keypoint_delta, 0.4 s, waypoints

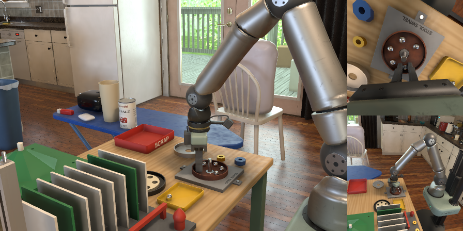R 67 501 1007, 0 100 0, -7 0 -100, 15. Base. Camera 533, -1 32 95, 100 2 0

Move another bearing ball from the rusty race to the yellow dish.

R496476484500501496498501505 B500500500
